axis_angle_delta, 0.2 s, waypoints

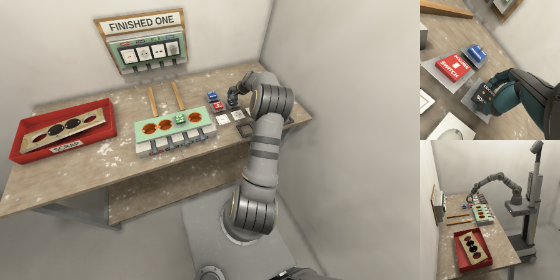R 599 -210 41, 0 0 -100, 100 1 0, 38, tips 13 14 104, 20 64 105, 5 64 105. Base. Camera 7 134 642, 54 -19 -82, -34 -94 0

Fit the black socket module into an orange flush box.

position: 0.0 0.1 2.4; gripper: 2.3; thumb: 0.4 3.6 -1.3; index: -0.2 -2.0 -0.5; middle: -0.1 -1.9 -0.6
